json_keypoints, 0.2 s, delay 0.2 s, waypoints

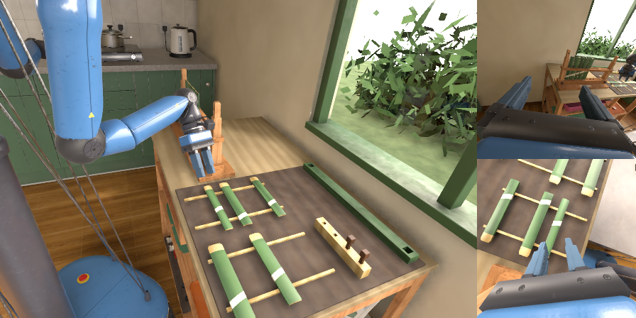R 276 -358 113, -23 -48 -85, -97 19 16, 35. L 527 418 294, 54 -83 -14, -84 -55 0, 94. Base. Camera -319 -737 589, 78 35 -52, 45 -89 7
{"right": {"points": [303.3, -300.6, 214.8, 302.4, -363.6, 109.0, 249.3, -353.4, 117.6]}, "left": {"points": [462.6, 517.9, 311.0, 479.6, 387.3, 293.9, 575.1, 449.4, 293.7]}, "base": [0.0, 0.0, 0.000]}

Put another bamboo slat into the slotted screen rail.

{"right": {"points": [289.4, -374.4, 204.2, 278.9, -412.5, 87.6, 228.6, -394.2, 99.0]}, "left": {"points": [462.9, 518.2, 311.2, 479.8, 387.5, 294.1, 575.4, 449.7, 293.9]}, "base": [0.0, 0.1, 0.001]}
